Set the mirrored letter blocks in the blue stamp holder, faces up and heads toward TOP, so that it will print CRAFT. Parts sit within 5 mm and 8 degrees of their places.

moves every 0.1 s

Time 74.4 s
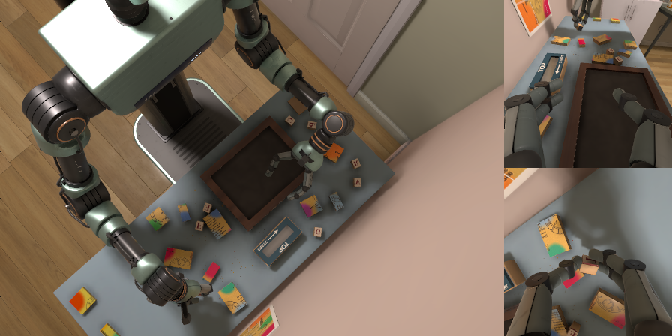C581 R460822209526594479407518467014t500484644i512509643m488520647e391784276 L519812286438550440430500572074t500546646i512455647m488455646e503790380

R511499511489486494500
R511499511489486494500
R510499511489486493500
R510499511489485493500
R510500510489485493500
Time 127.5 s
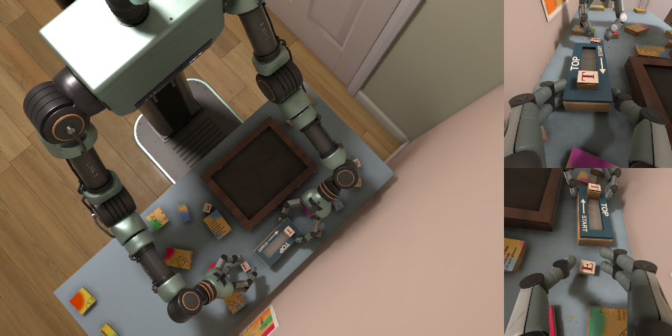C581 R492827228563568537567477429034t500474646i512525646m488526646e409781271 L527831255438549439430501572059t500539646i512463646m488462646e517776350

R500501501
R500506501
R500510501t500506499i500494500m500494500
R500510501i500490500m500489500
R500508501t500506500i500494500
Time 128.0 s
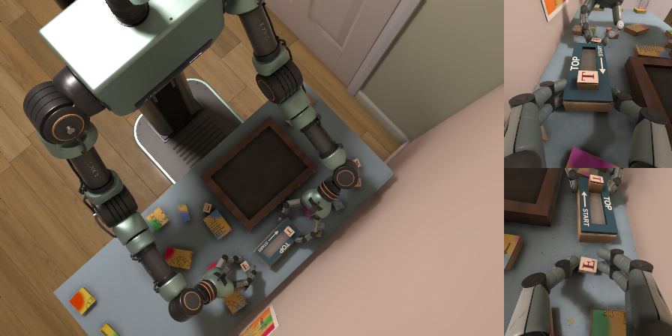C581 R492831228563568537567477429023t500479645i512519647m488519647e410781271 L527831255438549439430501572059t500539646i512463646m488462646e517776350

Rt500505500i500495500m500495500
Rt500501500i500499500m500499500
Rt500505498i500497499m500496498
Rt500508497i500494498m500492497
Rt500509496i500494497m500491496
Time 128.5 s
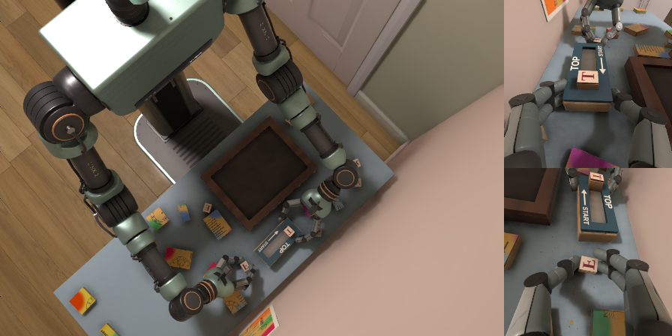C581 R492832228563568537567477429018t500481645i512514645m488519647e410781271 L527831255438549439430501572059t500539646i512463646m488462646e517776350

R499498501t500510497i500494498m500489497
R500495501t500509497
R500489501
R500481501m500487496
R499477501i500499500m500486496
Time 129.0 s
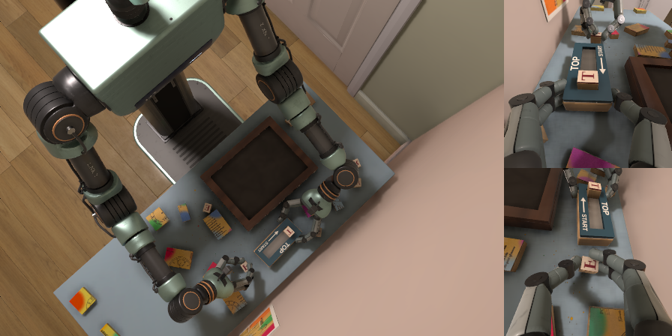C581 R492827228563568537567477429014t500483644i512509644m488520647e409781271 L527831255438549439430501572059t500539646i512463646m488462646e517776350

R499477501
R500482501
R500490501
R500496501
hold
hold
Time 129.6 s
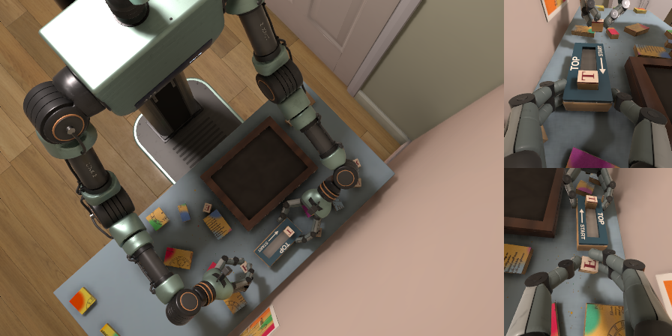C581 R492821228563568537567477429014t500483644i512509644m488520647e408781270 L527831255438549439430501572059t500539646i512463646m488462646e517776350

R506493505499498499500
R513487511499497499500
R523485519499496500500
R531487525499494500500
R537492530499494499500
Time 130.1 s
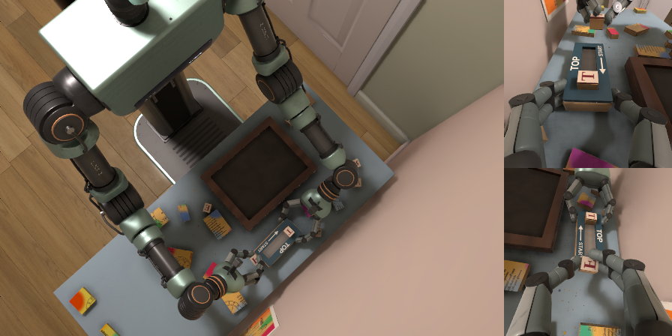C581 R501816234561568540571476434014t500483644i512509644m488520647e415782273 L527831255438549439430501572059t500539646i512463646m488462646e517776350

R540497532498494499500
R536502529498494499500
R528505524499495499500
R519506517499496499500
R512506510499496500500
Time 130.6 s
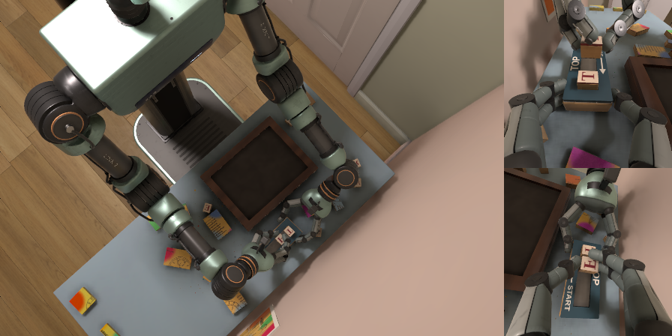C581 R518817248558568544576473441014t500483644i512509644m488520647e430781280 L527831255438549439430501572059t500539646i512463646m488461646e517776350

R505504505
hold
hold
hold
hold
hold
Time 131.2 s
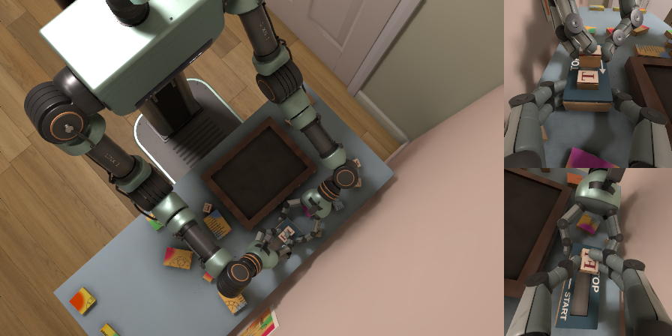C581 R520818249557569545578473443014t500483644i512509644m488520647e432780281 L527831255438549439430501572059t500539646i512463646m488461646e517776350

R499499500t500507498m500486495
R499498499
hold
hold
hold
R500503501
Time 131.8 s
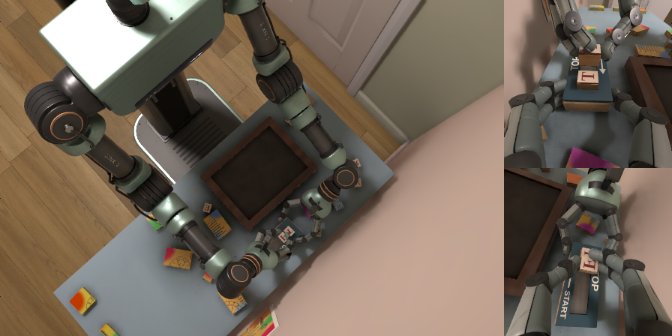C581 R520818248557569545578473443015t500482645i512509644m488519647e432780280 L527831255438549439430501572059t500539646i512463646m488461646e517776350

R501507502501499500500
R501508502
R500508501
R500507501
R500504501
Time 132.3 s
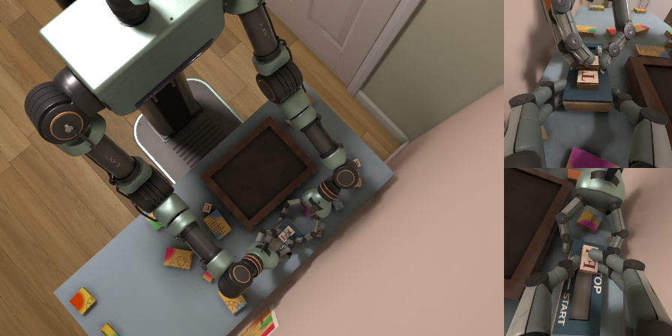C581 R520823249556568547578474444015t500482645i512509644m488519647e433779280 L527831255438549439430501572059t500539646i512463646m488461646e517776350

R500502502
R499501502
R499501501
hold
hold
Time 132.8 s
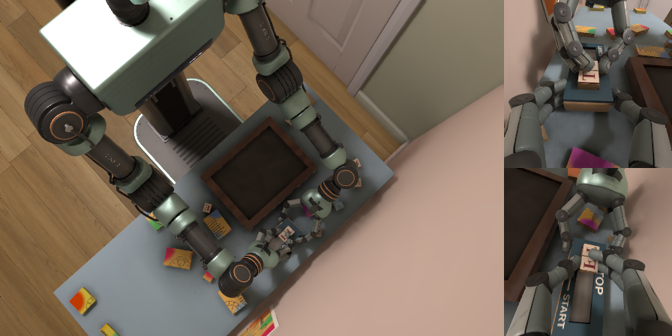C581 R520824249556568547578474444015t500482645i512509644m488519647e433779280 L527831255438549439430501572059t500539646i512463646m488462646e517776350

Rm500487495
hold
hold
hold
hold
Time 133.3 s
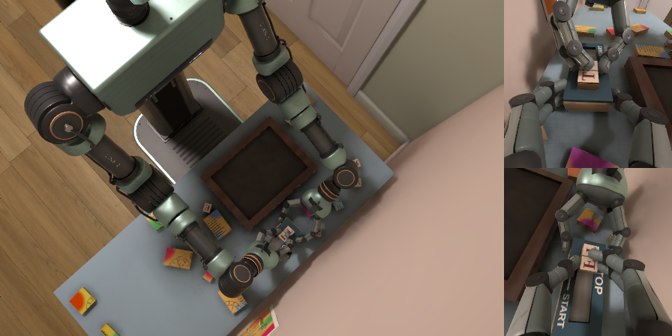C581 R520824249556568547578474444015t500482645i512509644m488519647e433779280 L527831255438549439430501572059t500539646i512463646m488462646e517776350

hold
hold
Rt500505499m500492498
Rt500501500m500498500
Rt500499500i500501500m500501500
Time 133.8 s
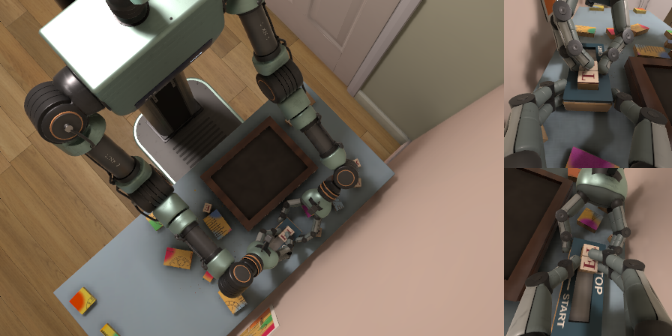C581 R520824249556568547578474444016t500481646i512509644m488520647e433779280 L527831255438549439430501572059t500539646i512463646m488462646e517776350

Rt500497499i500503500m500502499
Rt500496499i500505500m500503499
Rt500494500i500510501m500505500
Rt500485500i500520502m500514500
Rt500477500i500526502m500521500
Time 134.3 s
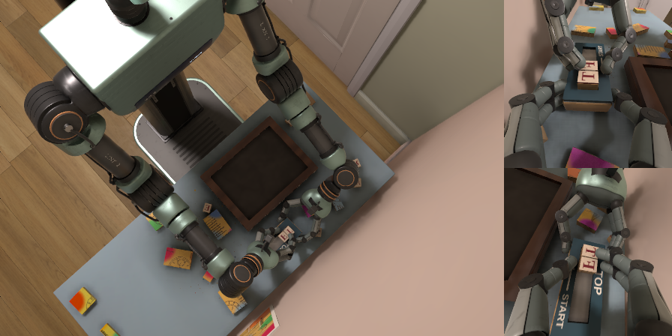C581 R520823249557568547578474444037t500472645i512523645m488529647e433779280 L527831255438550439430501572059t500539646i512463646m488462646e517776349

Rt500470500i500530502m500526500
Rt500474500i500523501m500518500
Rt500489500
Rt500499500i500507500
hold
R499499501
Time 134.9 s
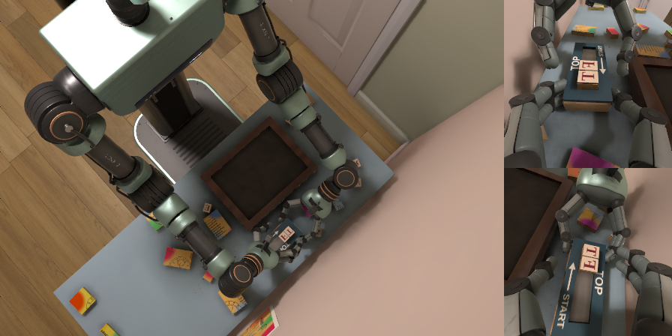C581 R520824249556568547578474444086t500447645i512550647m488550647e433779280 L527831255438550439430501572059t500539646i512463646m488461646e517776349

hold
hold
R500498500
R500495501
R500489501
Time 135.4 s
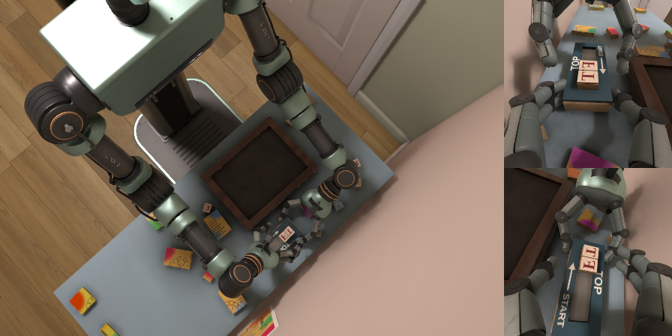C581 R520823249557568547578474444086t500448645i512551647m488550647e433779280 L527831255438550439430501572059t500539646i512463646m488461646e517776349

R499482501
R494477501
R482481503500502502500
R468487504500504503500
R454492506500506504500
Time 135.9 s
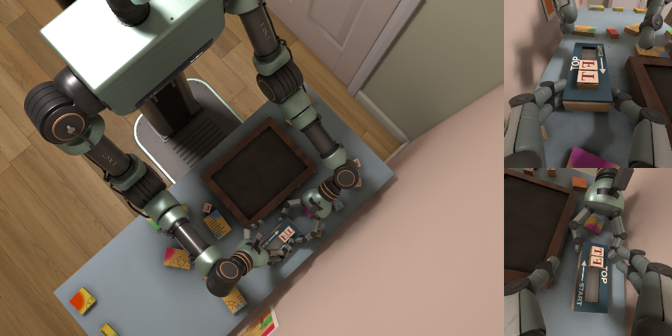C581 R511814250556570544577476440086t500448645i512551647m488550647e427783282 L527831255438549439430501572059t500539646i512463646m488461646e517776350

R446497507501506505500
R443502507501507506500
R444506507501507506500
R443511507501507506500
R448513506501507505500
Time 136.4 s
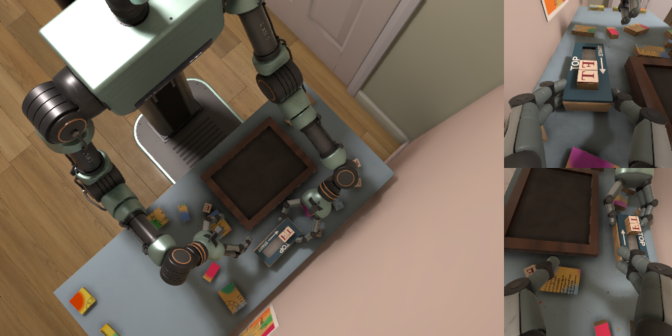C581 R481817254554575537570484430086t500448645i512551647m488550647e399789288 L527831255438549439430501572059t500539645i512463646m488461646e517776350

R455516506501507505500
R467515505501506505500
R479513503501505504500
R488510502501504503500
hold
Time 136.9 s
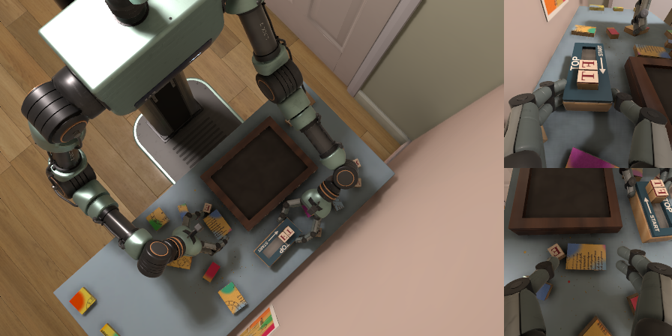C581 R468824255552578534564490423086t500448645i512551647m488550647e380787290 L527831255438550439430501571059t500539645i512463646m488461646e517776349

hold
R500499501
hold
hold
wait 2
R500499502
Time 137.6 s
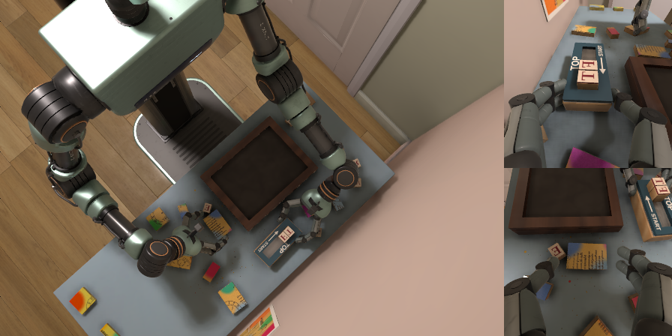C581 R468824255552578534564491424086t500448645i512551647m488550647e380787290 L527831255438550439430501572059t500539646i512463646m488461646e517776349

hold
hold
hold
R500507501
R500515501
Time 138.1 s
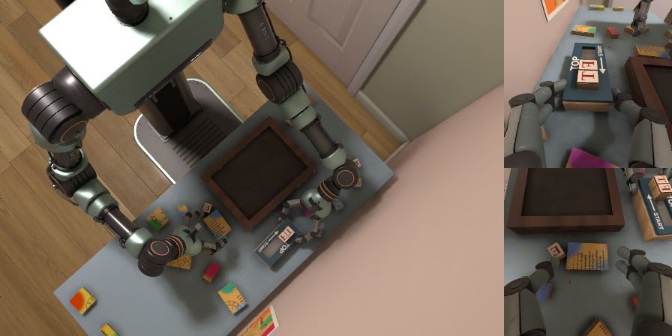C581 R468826256552578534564491424086t500448645i512551647m488550647e380787291 L527831255438550439430501572059t500539646i512463646m488461646e517776349

R500518501
R500515501t500507500i500497500m500496500
R500510501i500496500
R500506501t500506500m500496500
R500503501t500502500i500496500m500495500
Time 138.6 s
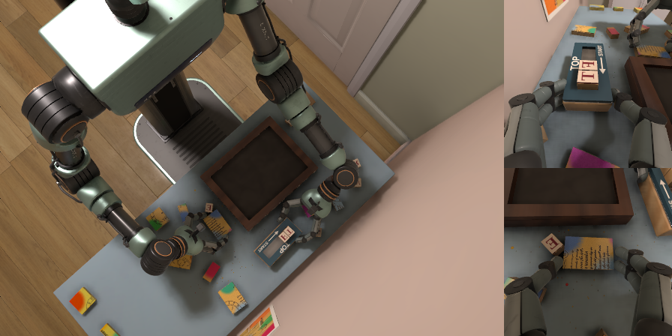C581 R468833256552578534564491424076t500454645i512547647m488547647e382788293 L527831255438550439430501572059t500539645i512463646m488461646e517776349

Ri500496500
R499499501t500497500i500500499m500499500
Rt500501500i500498500m500498500
R502500499500498500500t500505500i500496500m500495500
R507499494500496500500t500509500i500493500m500491500
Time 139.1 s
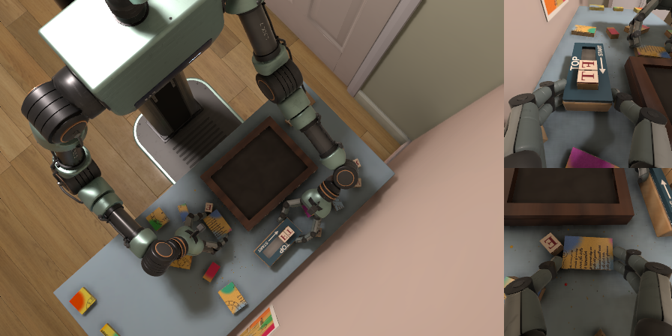C581 R469833255551578535565491425073t500454645i512543647m488545647e383788293 L527831255438550439430501572059t500539646i512463646m488461646e517776349

R515499487500494500500t500510500i500493500
R520499483500492500500t500508500m500491500
R518499485499492500500t500505500i500498500m500492500
R512499489499494500500t500503500i500501500m500494500
R506499495t500501500i500501500m500498500
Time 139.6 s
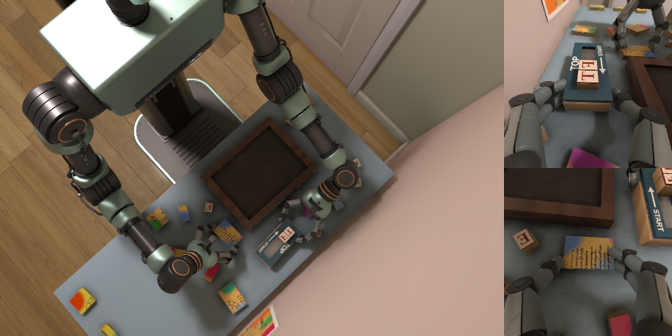C581 R477833248547578541574491433069t500455646i512538647m488545647e396788285 L527831254438550439430501571059t500539646i512463646m488461646e517776350

Rt500499500i500502500m500501500
Rt500498500i500503500m500502500
R499500501500500500500t500497500i500504500m500503500
Rt500496500i500505500m500504500
Rt500493500i500509500m500505500
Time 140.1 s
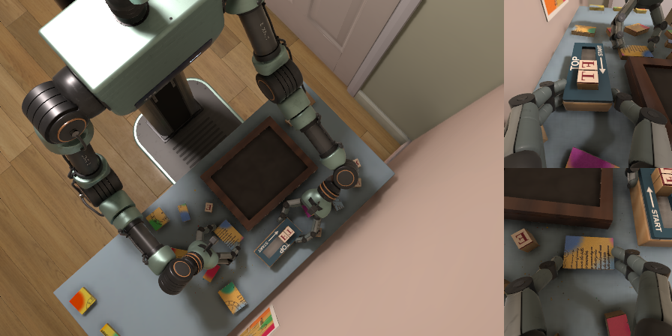C581 R477833248547578541574491433075t500454646i512542647m488549647e398788284 L527831255438550439430501572059t500539646i512463646m488462646e517776350

Rt500493500i500508500m500502500
Rt500493500
Rm500499500
hold
Rt500497499
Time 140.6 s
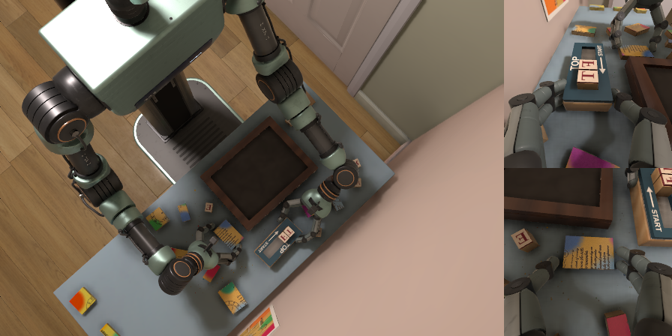C581 R477833248547578541574491433086t500447646i512550647m488551647e398788284 L527831255438550439430501571059t500539646i512463646m488462646e517776350

R500499501
R500494501t500498499
R501488500t500504500i500497500m500497500
R508486493502501499500t500505501i500498500m500499500
R517486483505502498500t500509501i500495500m500496500
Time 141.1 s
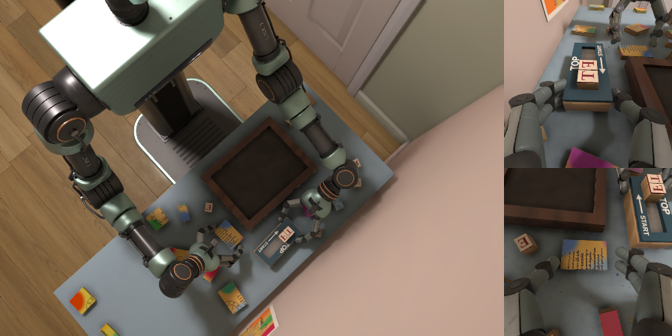C581 R479829246548577542573492432082t500449645i512548647m488549647e399787283 L527831255438550439430501572059t500539646i512463646m488462646e517776350

R527488473508504497500t500501500i500499500m500500499
R533491467509505496500t500503500i500497500m500497500
R533494468510505495500t500500499i500501500m500499500
R528497474510505494500t500501500i500498500m500497500
R518499482508505495500i500501500m500500499
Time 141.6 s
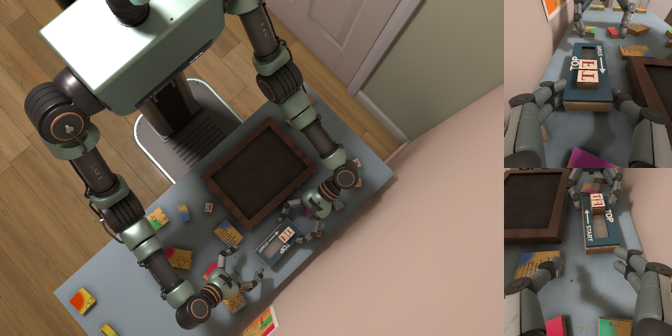C581 R495825230558564550567498426076t500452645i512546647m488546647e415778267 L527831254438549439430501572059t500539646i512463646m488462646e517776350

R511500488505504497500m500501500
R505500495502502499500m500501500
hold
R500499501500500500500
hold
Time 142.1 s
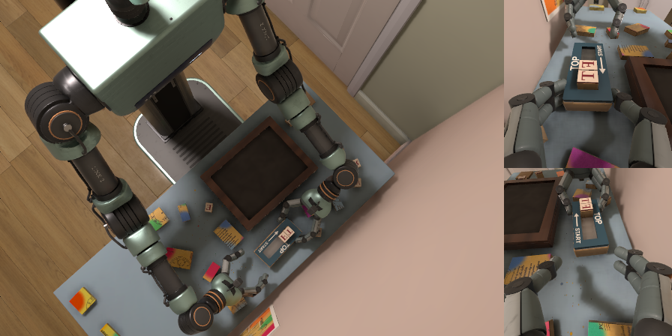C581 R497826228560561551565500424077t500452645i512546647m488547646e419775263 L527831255438549439430501572059t500539646i512463646m488462646e517776350

hold
hold
R500499503 L500499502
R501499504 L501499504 B501498500
R502499505 L502499506 B501496499
